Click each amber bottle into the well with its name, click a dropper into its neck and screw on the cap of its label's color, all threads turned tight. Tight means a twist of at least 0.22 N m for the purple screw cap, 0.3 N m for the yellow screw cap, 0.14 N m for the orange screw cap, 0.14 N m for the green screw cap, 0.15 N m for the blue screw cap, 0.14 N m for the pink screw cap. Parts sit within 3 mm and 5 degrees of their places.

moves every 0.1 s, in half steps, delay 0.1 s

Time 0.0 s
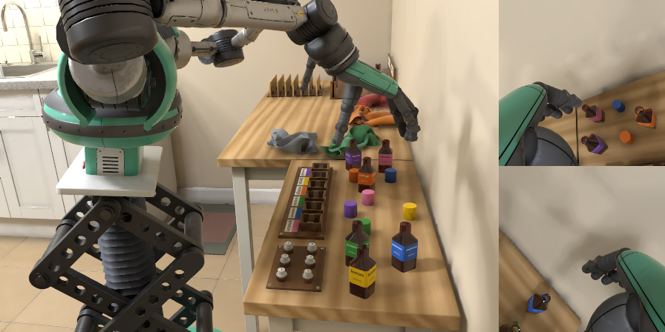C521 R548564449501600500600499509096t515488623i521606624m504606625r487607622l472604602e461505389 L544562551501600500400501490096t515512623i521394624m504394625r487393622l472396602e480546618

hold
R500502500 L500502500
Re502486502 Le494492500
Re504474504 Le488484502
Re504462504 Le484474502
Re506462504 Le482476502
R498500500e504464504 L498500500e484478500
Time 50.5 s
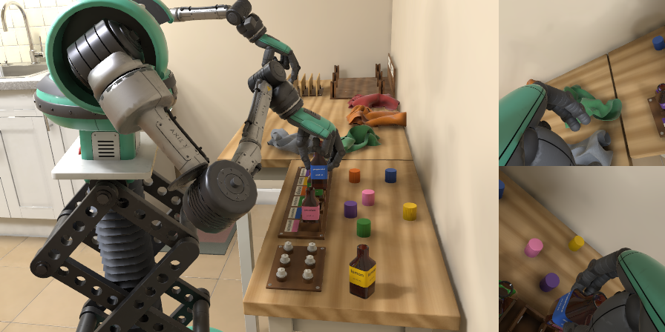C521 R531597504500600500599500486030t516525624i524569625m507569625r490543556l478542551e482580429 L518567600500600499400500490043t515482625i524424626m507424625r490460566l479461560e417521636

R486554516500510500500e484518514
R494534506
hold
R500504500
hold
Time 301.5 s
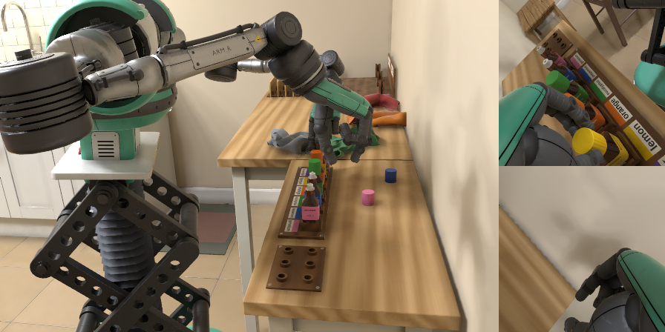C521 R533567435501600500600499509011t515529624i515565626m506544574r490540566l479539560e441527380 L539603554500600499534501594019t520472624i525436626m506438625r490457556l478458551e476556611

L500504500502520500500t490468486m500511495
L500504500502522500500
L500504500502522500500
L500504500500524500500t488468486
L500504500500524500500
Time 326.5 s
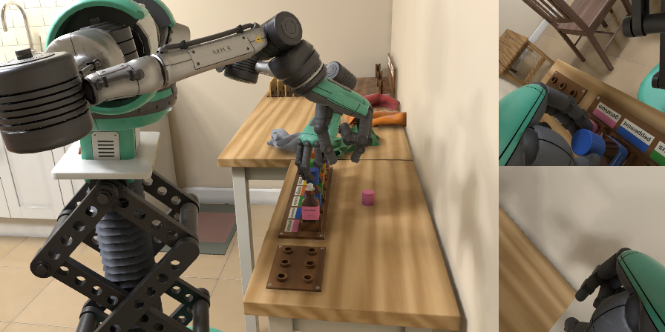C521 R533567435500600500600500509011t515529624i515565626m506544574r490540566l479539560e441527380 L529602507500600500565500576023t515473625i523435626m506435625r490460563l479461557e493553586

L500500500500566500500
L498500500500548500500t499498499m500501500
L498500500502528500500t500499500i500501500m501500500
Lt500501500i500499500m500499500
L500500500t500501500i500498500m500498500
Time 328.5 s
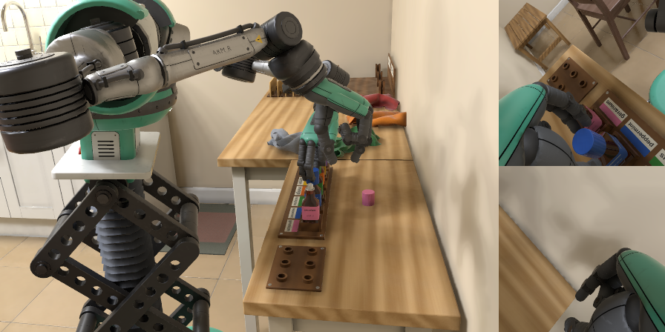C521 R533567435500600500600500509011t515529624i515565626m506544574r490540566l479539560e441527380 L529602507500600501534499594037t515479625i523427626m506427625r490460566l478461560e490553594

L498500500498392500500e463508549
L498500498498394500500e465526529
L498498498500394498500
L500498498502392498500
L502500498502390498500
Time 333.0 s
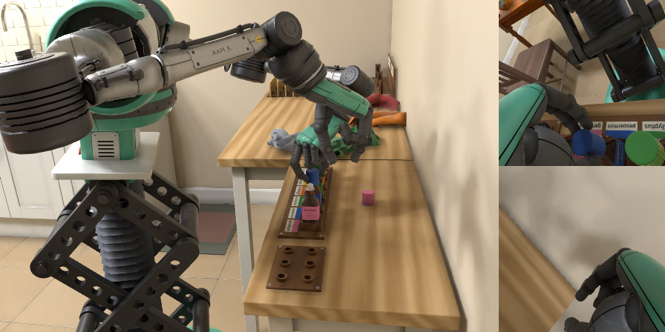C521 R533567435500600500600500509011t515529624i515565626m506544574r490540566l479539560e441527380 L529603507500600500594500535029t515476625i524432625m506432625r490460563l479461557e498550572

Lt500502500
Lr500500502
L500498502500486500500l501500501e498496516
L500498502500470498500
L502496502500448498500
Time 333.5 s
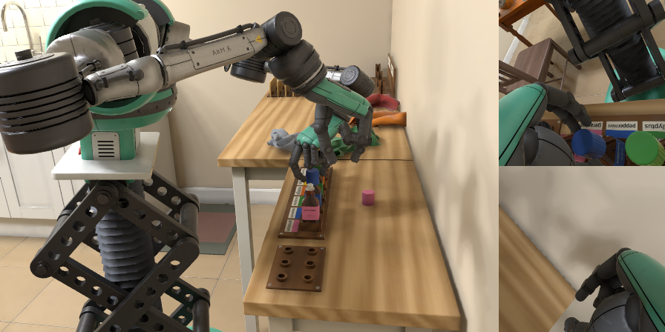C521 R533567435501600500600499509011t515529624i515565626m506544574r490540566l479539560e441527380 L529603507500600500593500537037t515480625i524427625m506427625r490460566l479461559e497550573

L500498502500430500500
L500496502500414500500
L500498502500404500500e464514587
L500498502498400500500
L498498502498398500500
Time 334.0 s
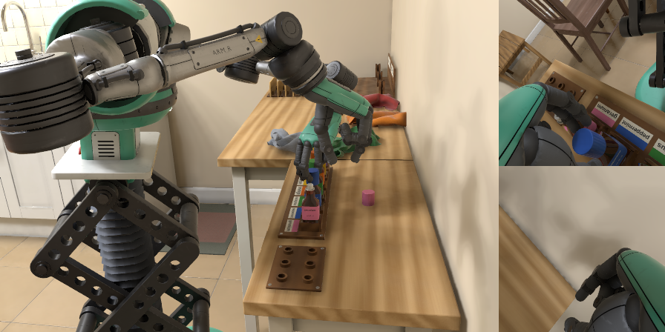C521 R533567435500600500600500509011t515529624i515565626m506544574r490540566l479539560e441527380 L529602507500600501554499584037t515480625i524427625m506427625r490460566l479461559e492553589

L498498500498398500500
L498498498500398498500
L498500498500398498500
L498500498500398498500
L500500500498398498500
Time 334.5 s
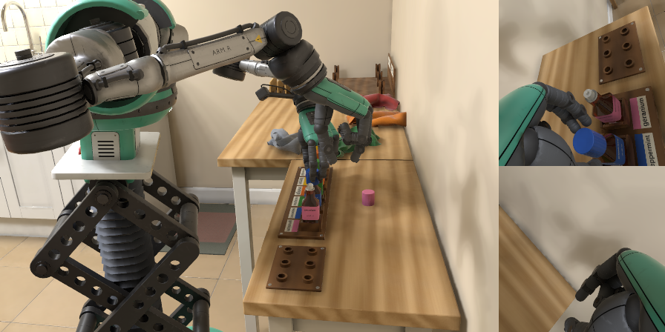C521 R533567435501600500600499509011t515529624i515565626m506544574r490540566l479539560e441527380 L529602508500600501470499595037t515480625i524427625m506427625r490460566l479461559e483554604

L500502498500400498500t500496500i500503500m500502500
L502502498500406498500t500493500i500505500m500505500e503532468
L502502498502414498500i500505500
L502502500502430498500t500494500i500506500m500505500
L500502500502448500500t500494500i500506500m500505500
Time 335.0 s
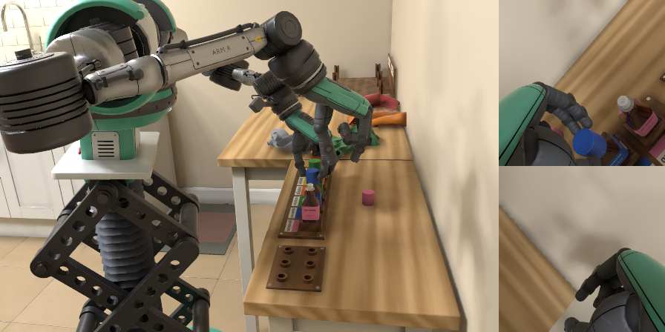C521 R533567435501600500600499509011t515529624i515565626m506544574r490540566l479539560e441527380 L529602507500600499410500543028t515474625i524431625m506431625r490460566l479461559e482561600

L502502500502470500500t500500499i500506500m500505500
Li499501500m500502500
Lt502495498i499501499m500500499r500500499
L500500500502502500500i499501499r500500498l500500499
Lt502494500l500500498
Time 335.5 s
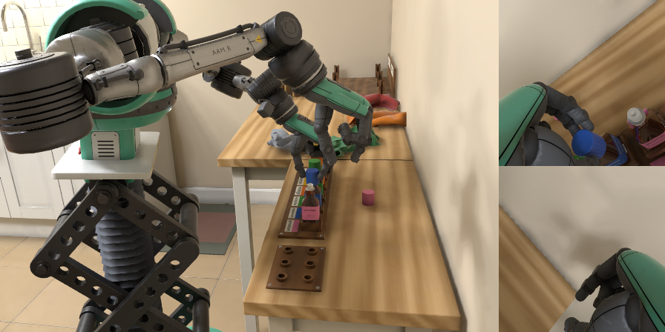C521 R533567435500600500600500509011t515529624i515565626m506544574r490540566l479539560e441527380 L529603507500600500402500519024t514474624i524435626m506435625r490460566l479461559e483564595

L500500500500504500500
L500500500500516500500
L500500500500532500500
L500500500500552500500e495474536
L500502502500568500500
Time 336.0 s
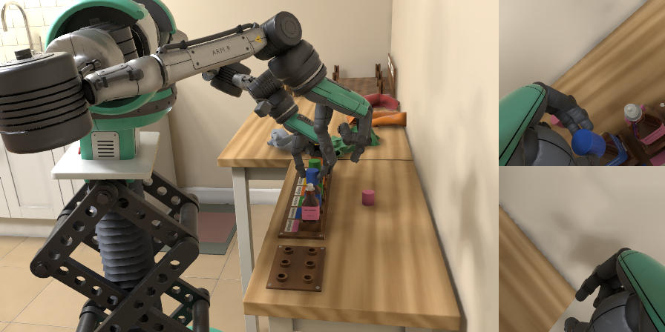C521 R533567435501600500600499509011t515529624i515565626m506544574r490540566l479539560e441527380 L529603507500600500405500530024t515473625i524435625m506434625r490460564l479461558e482563597

L500502502498576500500
L500502502498580502500t498496499m500501500r500499499
L500502500498580502500
L500502500498580500500
L502500500498580500500
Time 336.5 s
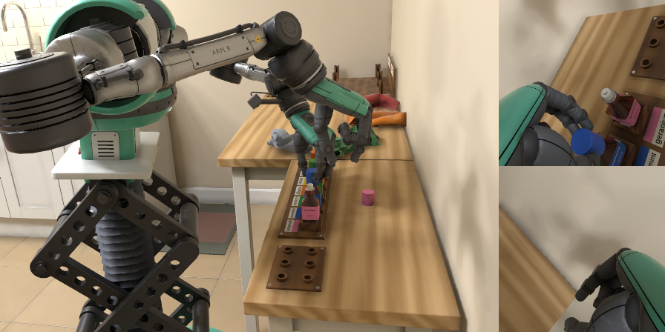C521 R533567435501600500600499509011t515529624i515565626m506544574r490540566l479539560e441527380 L529603507500600501441499581023t516473625i524435625m506434625r490459563l479461557e482555605

L502500500498580500500
L502500500500580500500
L500500500500578500500
L500500500500566502500
L500502500498554502500
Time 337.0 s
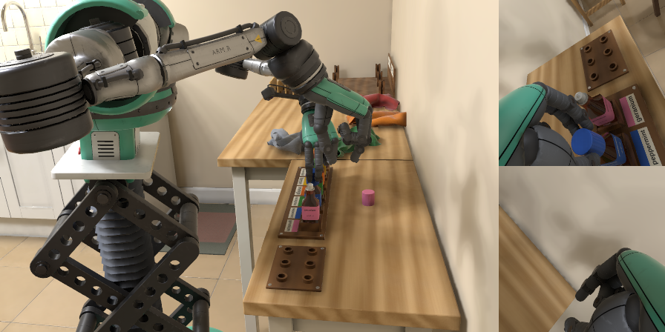C521 R533567435501600500600499509011t515529624i515565626m506544574r490540566l479539560e441527380 L529603507501600501505499600023t515473625i524435625m506434625r490459563l479461557e486553600

L500500500500546502500
L500500500500542500500
L500500500500538500500
L498500500500532500500e515492476
L500500500500520500500
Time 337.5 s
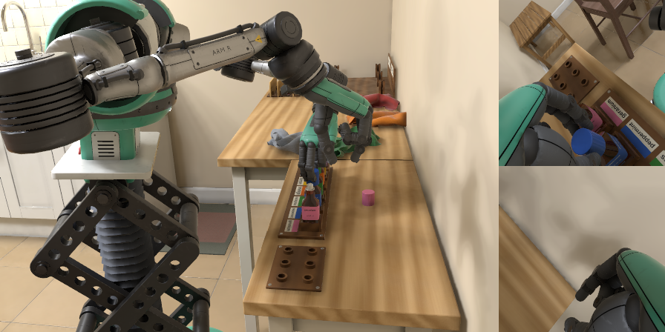C521 R533567435501600500600499509011t515529624i515565626m506544574r490540566l479539560e441527380 L529603507500600500544500590023t517473625i524434625m506434625r490459563l479461557e490553592

hold
hold
L500502500502508500500
L500502500502514500500t496491498i500504499m500503499
L500502500500518500500t497485496i499507499m500507498r500500498l500499498
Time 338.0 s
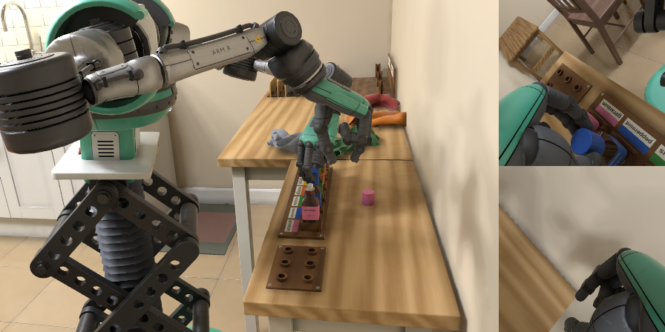C521 R533567435501600500600499509011t515529624i515565626m506544574r490540566l479539560e441527380 L529603507501600500553500585023t517473625i524434625m506434625r490459563l479461557e492552590

L500504500500516500500t498478493i499511497m500510496r500500497
L500504500500516500500l501499498
L498504500500516500500t497479493r500500497l501499498
L498504500500512502500l500499498
Lr500499497l500500498
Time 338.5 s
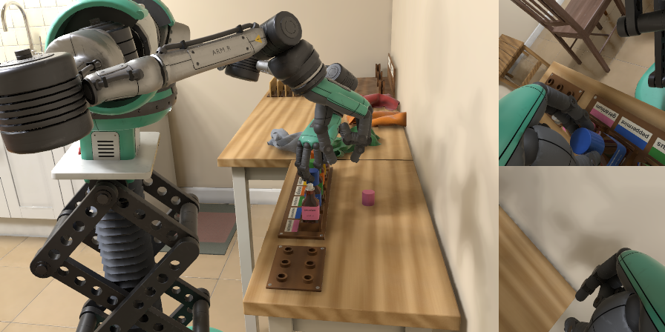C521 R533567435501600500600499509011t515529624i515565626m506544574r490540566l479539560e441527380 L529603507501600500564500577020t517471625i524436625m506435624r490459560l479459555e493552587

Ll500500498
hold
Lt496479493r499499498l500499498
L500504500500504500500
L500504500500510500500
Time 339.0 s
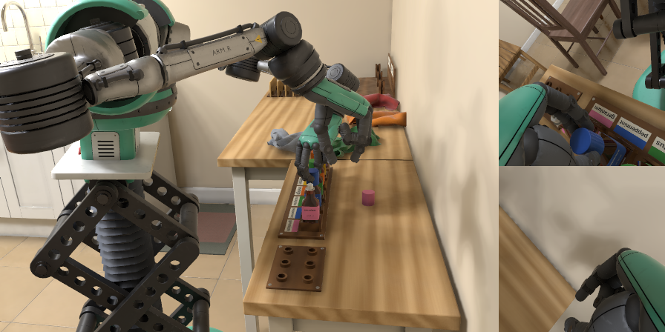C521 R533567435501600500600499509011t515529624i515565626m506544574r490540566l479539560e441527380 L529603507500600500566500575020t516471625i524436625m506435624r490458557l478459552e494552586

L500504500500516500500
L498504500500518500500
L500504500502518500500
L500504500502518500500
L500504500500514500500
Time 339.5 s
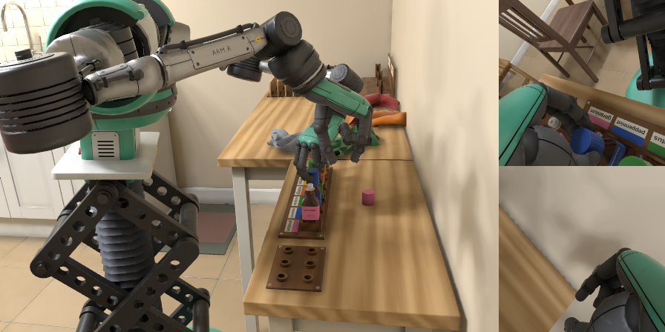C521 R533567435501600500600499509011t515529624i515565626m506544574r490540566l479539560e441527380 L529603507500600500575500566020t516471624i524436625m506435624r490458556l478458551e495551583

L498504500500508500500t495479493r500499500
hold
hold
L498504500500508500500
L498504500500514500500t494480493
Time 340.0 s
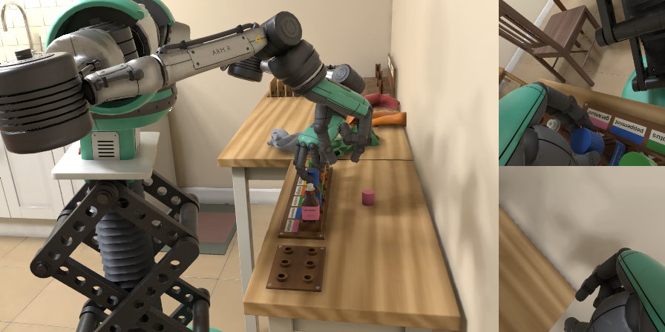C521 R533567435501600500600499509011t515529624i515565626m506544574r490540566l479539560e441527380 L529603507500600500578500563020t516471624i524436625m506435624r490457556l478458551e495551581

L498504500500518500500
L500504500500518500500
L500504500502520500500
L498504500502518500500
Lt492480493
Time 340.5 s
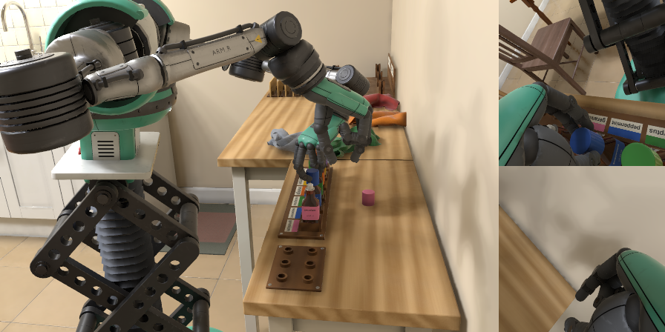C521 R533567435501600500600499509011t515529624i515565626m506544574r490540566l479539560e441527380 L529603507500600500586500551020t517471624i524436625m506435624r490457556l478458551e496550578

L500504500500506500500
hold
hold
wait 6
L498502500500498500500t492482494i499508498m500507498
L498502502500494500500t494487496i499506499m501505499
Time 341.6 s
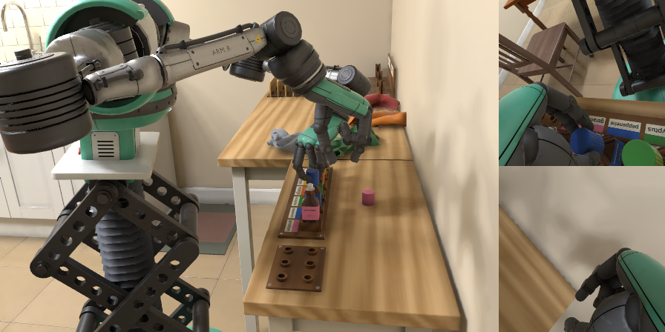C521 R533567435501600500600499509011t515529624i515565626m506544574r490540566l479539560e441527380 L529603507500600500588500548020t516471624i524436625m506435624r490457556l478458551e497550576

L498502502500492500500t495490497i499504499m501504499
L498502500500492500500t496492498m501503499e500496510
L498500502500494500500t496493498i500503499m500502499
L498500502t497494499r500501501l500501501
L498500502500506500500t498495499i500502500m500501500r500501502l501501502
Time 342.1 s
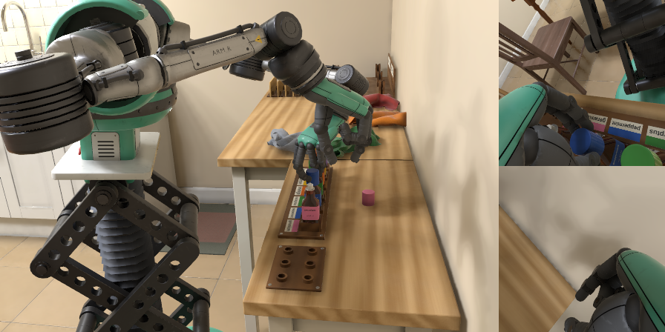C521 R533567435501600500600499509011t515529624i515565626m506544574r490540566l479539560e441527380 L529603507500600500584500554022t516472625i524435625m507434625r490457556l478458551e497550579

L498500500500516500500r500501503l501501503
L500500500502524500500t498495499r500501503l501501503
L500502500502524500500t498497499i500501499
L500502500500516500500t499499500i500501500m500501500r500500499l500500499
Lt499501500i500499500m500499500
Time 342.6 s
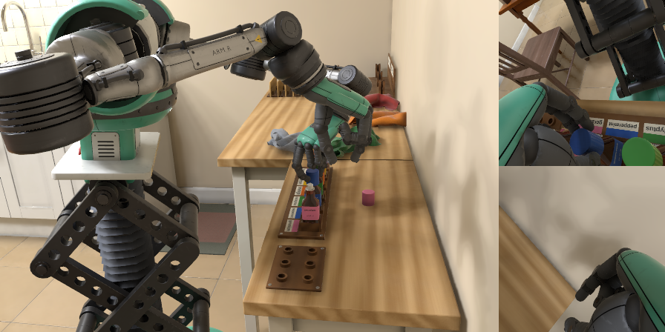C521 R533567435501600500600499509011t515529624i515565626m506544574r490540566l479539560e441527380 L529603507500600500590500543023t516472625i524435626m506434625r490459560l479460555e497549575

L498500500500502500500t499501500i500499500
Lt499502500i500498500m500498500
L500500500t500503500i500497500m500497500
Lt500506500i500493500m500494500r500500501l500500501
Lr500500503l500500503
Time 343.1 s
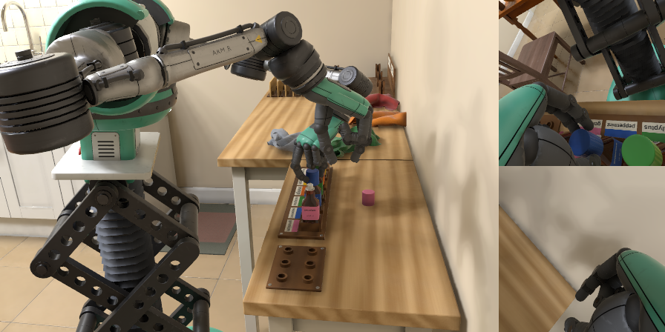C521 R533567435500600500600500509011t515529624i515565626m506544574r490540566l479539560e441527380 L529603507500600500592500540028t516475625i524433626m506432625r490458558l478460553e498549574

Li499496500m500497500r500500504
Lr500500504l500500503
Lt499500500r500500502
Lr500500502l500500502
Lr500500502
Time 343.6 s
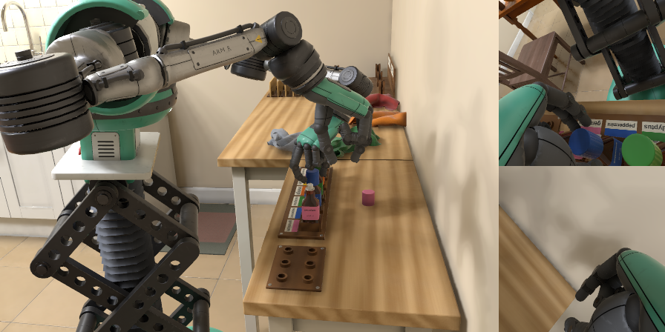C521 R533567435501600500600499509011t515529624i515565626m506544574r490540566l479539560e441527380 L529603507500600500592500540038t515480625i524427626m506427625r490459563l478460557e498549574

hold
Ll501500501
Lr500501501
Ll501501501
Lr500501501
L500490500
L498472500
L508456504500492500500t500501500i500499500m500499500
L524450509500480500500
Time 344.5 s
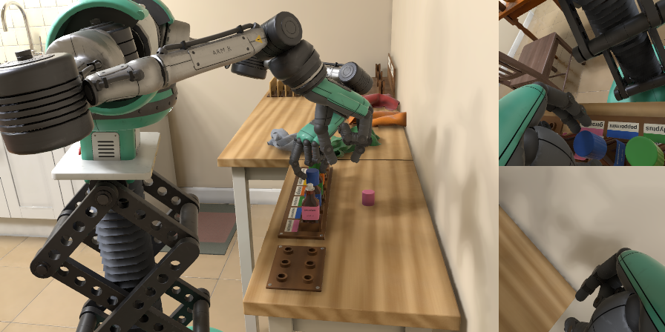C521 R533567435500600500600500509011t515529624i515565626m506544574r490540566l479539560e441527380 L529600507500600500592500540038t515480625i524427626m506427625r490460566l479461559e498548575

L550460519500460500500m500499500
L577478528500440500500e500482520
L595498534500424500500
L599514534500418500500
L591536532500416500500
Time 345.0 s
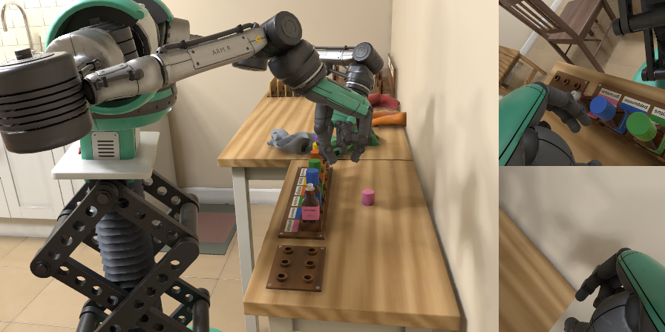C521 R533567435501600500600499509011t515529624i515565626m506544574r490540566l479539560e441527380 L545594513500600500565500576039t515480625i524426626m506426625r490460566l479461559e498544579

L583554528500414498500
L569568525500420498500
L550574519500432496500e485528526
L530568511500448496500
L514556506500462498500
